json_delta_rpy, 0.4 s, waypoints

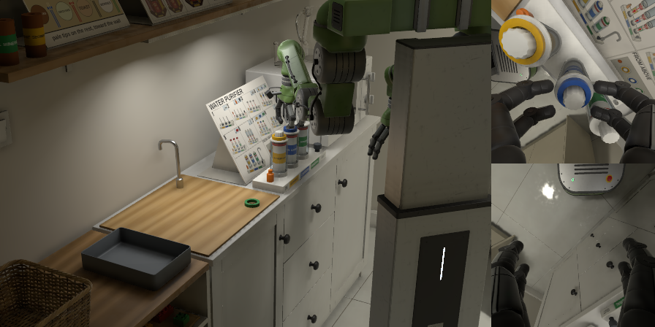R 367 -130 936, 0 0 -100, 0 100 0, 126, tips 18 -74 147, 18 74 147, -18 74 147, -18 -74 147. L 592 148 975, 1 0 -100, 100 8 1, 46, tips 19 31 131, 18 -31 131, -18 -30 130, -18 31 131. Base. Camera -1525 891 1749, 89 -25 -38, -27 -96 -1

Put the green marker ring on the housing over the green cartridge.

{"right": {"position": {"x": -0.1, "y": -0.2, "z": 0.0}, "rotation": {"roll": 0.0, "pitch": -0.1, "yaw": 0.0}}, "left": {"position": {"x": -34.1, "y": 67.4, "z": 27.1}, "rotation": {"roll": 0.0, "pitch": 0.3, "yaw": 0.0}, "thumb": {"thumb_x": 0.0, "thumb_y": -0.1, "thumb_z": -1.0}, "index": {"index_x": 0.0, "index_y": -0.1, "index_z": -0.1}, "middle": {"middle_x": 0.0, "middle_y": -0.1, "middle_z": -0.1}, "ring": {"ring_x": 0.0, "ring_y": 0.4, "ring_z": -0.1}}, "base": {"forward": -0.3, "left": 0.0, "turn_left": 0.0}}
